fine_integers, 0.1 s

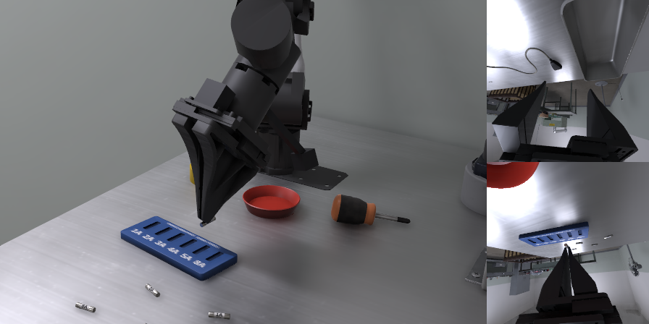R 314 -245 48, 64 -16 -75, 21 98 -3, 3. L 339 331 150, 49 -22 -84, 49 87 6, 75. Camera 862 128 381, -79 -48 -38, -53 85 3
31389,-24468,4826,2397,24083,-1373,308,33929,33144,14961,6782,24822,-1182,7500

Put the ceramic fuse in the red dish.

31272,-24492,4848,2440,24102,-1370,0,33935,33138,14961,6784,24822,-1183,7500
